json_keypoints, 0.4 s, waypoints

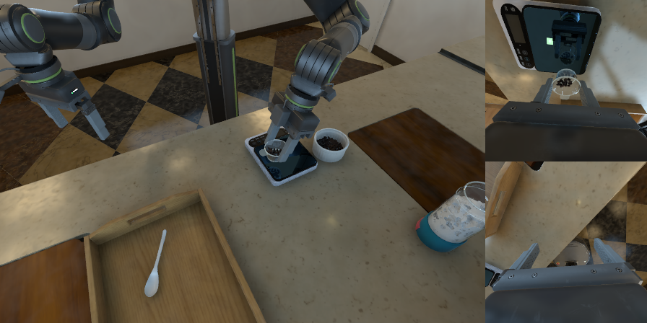R 599 14 162, 0 0 -100, 0 -100 0, 110. L 457 427 90, 25 -24 -94, 69 73 0, 51. Camera 856 505 528, -59 -25 -77, -35 94 -3
{"right": {"points": [599.7, 13.8, 281.6, 599.5, 78.6, 161.5, 599.3, -51.4, 161.7]}, "left": {"points": [427.8, 455.1, 202.7, 481.8, 452.3, 89.9, 432.9, 400.8, 90.1]}}

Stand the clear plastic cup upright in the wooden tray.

{"right": {"points": [599.5, 13.6, 281.7, 599.5, 78.6, 161.7, 599.2, -51.4, 161.7]}, "left": {"points": [562.1, 399.5, 218.5, 615.2, 396.1, 105.8, 569.1, 347.5, 105.5]}}
